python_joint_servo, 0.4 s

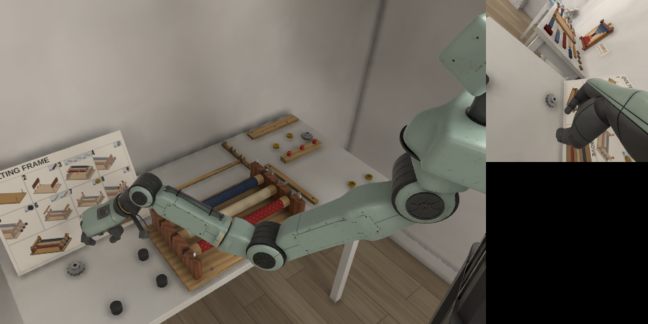R joints -17 40 73 8 -68 -37, 803 252 914, 28 -15 -95, 66 75 8, 21, tips 19 28 148, 20 84 150, 8 52 89, -14 49 79. Torso joints 609. Base. Camera 55 718 1871, 41 -66 -63, -83 -55 4
arm.servo_j([-0.297, 0.692, 1.266, 0.148, -1.192, -0.645])
arm.gripper.move(0.021)
arm.move_thumb(0.019, 0.028, 0.148)
arm.move_index(0.020, 0.084, 0.150)
arm.move_middle(0.008, 0.052, 0.089)
arm.move_ring(-0.014, 0.049, 0.079)
torso.move(0.609)
base.move(0.000, 0.000, 0.000)

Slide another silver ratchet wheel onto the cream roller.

arm.servo_j([-0.397, 0.850, 0.900, 0.047, -0.958, -0.760])
base.move(0.000, 0.000, 0.001)
